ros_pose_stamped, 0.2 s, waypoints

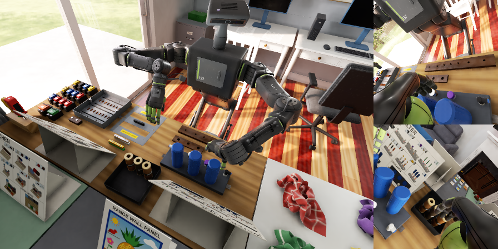R 429 -117 268, 0 -1 -100, 97 26 0, 76, tips 15 2 124, 21 92 125, 4 92 125, -12 93 122, -27 94 107. L 486 214 215, 0 0 -100, 79 61 0, 77, tips 15 -1 124, 21 -93 126, 4 -93 126, -12 -93 122, -28 -94 108. Base. Camera 966 264 891, -63 -28 -72, -45 89 5
right_pose: {position: {x: 0.4288, y: -0.1174, z: 0.2679}, orientation: {x: 0.608, y: 0.794, z: -0.001, w: 0.003}}
right_gripper: {position: 0.0757}
right_thumb: {thumb_x: 0.0153, thumb_y: 0.0016, thumb_z: 0.1244}
right_index: {index_x: 0.0214, index_y: 0.0923, index_z: 0.1251}
right_middle: {middle_x: 0.0037, middle_y: 0.0922, middle_z: 0.1249}
right_ring: {ring_x: -0.0124, ring_y: 0.0927, ring_z: 0.1219}
right_little: {little_x: -0.0274, little_y: 0.0939, little_z: 0.1074}
left_pose: {position: {x: 0.4858, y: 0.2136, z: 0.2152}, orientation: {x: 0.441, y: 0.897, z: 0.000, w: 0.001}}
left_gripper: {position: 0.0769}
left_thumb: {thumb_x: 0.0153, thumb_y: -0.0010, thumb_z: 0.1245}
left_index: {index_x: 0.0208, index_y: -0.0926, index_z: 0.1255}
left_middle: {middle_x: 0.0036, middle_y: -0.0932, middle_z: 0.1258}
left_ring: {ring_x: -0.0121, ring_y: -0.0926, ring_z: 0.1219}
left_little: {little_x: -0.0277, little_y: -0.0939, little_z: 0.1075}
base: {forward: 0.0000, left: 0.0000, turn_left: 0.000}

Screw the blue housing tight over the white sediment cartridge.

right_pose: {position: {x: 0.4284, y: -0.1174, z: 0.2678}, orientation: {x: 0.608, y: 0.794, z: -0.001, w: 0.003}}
right_gripper: {position: 0.0753}
right_thumb: {thumb_x: 0.0154, thumb_y: 0.0017, thumb_z: 0.1244}
right_index: {index_x: 0.0213, index_y: 0.0925, index_z: 0.1251}
right_middle: {middle_x: 0.0038, middle_y: 0.0925, middle_z: 0.1249}
right_ring: {ring_x: -0.0123, ring_y: 0.0930, ring_z: 0.1219}
right_little: {little_x: -0.0272, little_y: 0.0938, little_z: 0.1081}
left_pose: {position: {x: 0.4647, y: 0.2352, z: 0.2573}, orientation: {x: 0.441, y: 0.898, z: -0.001, w: 0.001}}
left_gripper: {position: 0.0764}
left_thumb: {thumb_x: 0.0150, thumb_y: -0.0014, thumb_z: 0.1245}
left_index: {index_x: 0.0209, index_y: -0.0925, index_z: 0.1256}
left_middle: {middle_x: 0.0037, middle_y: -0.0930, middle_z: 0.1258}
left_ring: {ring_x: -0.0121, ring_y: -0.0928, ring_z: 0.1219}
left_little: {little_x: -0.0277, little_y: -0.0941, little_z: 0.1074}
